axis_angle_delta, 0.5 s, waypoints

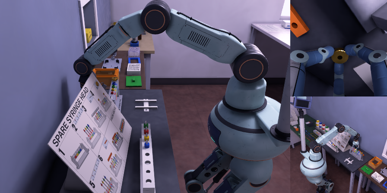R 590 -113 821, 0 0 -100, -31 95 1, 24, tips 0 -17 146, 18 10 146, -18 11 146. Base. Camera 401 823 1452, -5 -87 -49, -100 5 1

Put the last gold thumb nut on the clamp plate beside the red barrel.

position: -2.0 -2.2 9.6; rotation: 0.01 -0.01 1.00 16.4; gripper: 0.9; thumb: 0.0 1.3 -0.7; index: -1.9 -0.9 -1.0; middle: 1.8 -1.0 -0.9
base: 0.0 0.0 0.0
